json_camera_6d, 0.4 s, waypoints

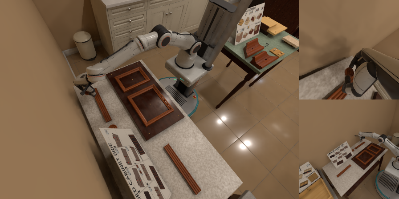R -425 -46 950, -8 52 85, -88 -43 18, 19, tips 24 38 155, 24 95 157, 9 63 93, -14 60 82, -31 59 75. Base. Camera 873, 7 -51 -86
{"arm": {"position": [-0.425, -0.046, 0.950], "rotation": [-0.460, 0.741, -0.489, -0.885, -0.430, 0.181], "gripper": 0.019, "thumb": [0.024, 0.038, 0.155], "index": [0.024, 0.095, 0.157], "middle": [0.009, 0.063, 0.093], "ring": [-0.014, 0.060, 0.082], "little": [-0.031, 0.059, 0.075]}, "base": [0.000, 0.000, 0.000]}

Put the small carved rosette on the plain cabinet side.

{"arm": {"position": [-0.345, -0.087, 0.962], "rotation": [-0.462, 0.745, -0.482, -0.884, -0.428, 0.185], "gripper": 0.004, "thumb": [0.024, 0.045, 0.153], "index": [0.025, 0.088, 0.154], "middle": [0.009, 0.064, 0.090], "ring": [-0.014, 0.061, 0.081], "little": [-0.031, 0.060, 0.073]}, "base": [0.000, 0.000, 0.000]}
